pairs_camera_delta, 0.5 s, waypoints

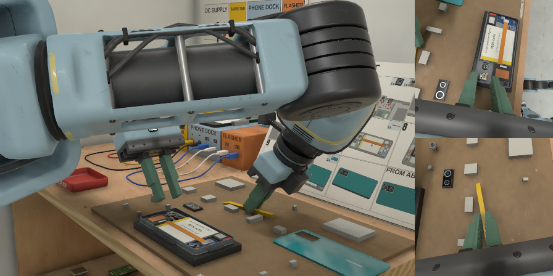R 82 118 876, -44 72 54, 66 -15 74, 7. L -68 92 829, 34 89 -29, -80 12 -59, 22. Base. Camera 1122, 0 -98 -21

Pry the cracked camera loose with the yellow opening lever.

R: position x=-13 y=-37 z=-22 rotation rx=-3.1 ry=+2.5 rz=-2.4 grip=-7 | L: position x=+0 y=+0 z=+0 rotation rx=+0.0 ry=+0.0 rz=+0.1 | base forward=+0 left=+0 turn_left=+0.0
